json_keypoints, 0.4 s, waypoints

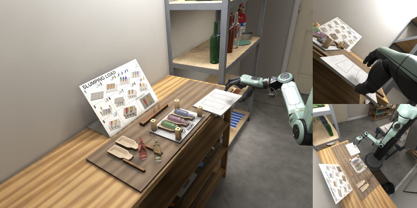R 439 -366 76, 61 -4 -79, 79 -3 61, 80, tips 19 7 149, 30 105 150, 8 105 150, -13 48 80. Base. Camera 219 786 697, 47 -73 -50, -86 -49 -10
{"arm": {"points": [366.4, -361.8, 170.9, 399.9, -364.6, 45.4, 478.8, -367.9, 106.0], "thumb": [19.3, 6.7, 148.8], "index": [30.5, 105.3, 150.3], "middle": [8.1, 105.3, 150.1], "ring": [-13.4, 48.3, 80.0]}, "base": [0.0, 0.0, 0.000]}

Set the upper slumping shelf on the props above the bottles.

{"arm": {"points": [301.5, -368.1, 119.6, 377.1, -368.4, 14.1, 429.5, -368.0, 98.1], "thumb": [19.4, 6.6, 148.8], "index": [30.2, 105.5, 150.3], "middle": [8.1, 104.7, 150.3], "ring": [-13.4, 48.2, 80.0]}, "base": [-0.1, 0.0, 0.000]}
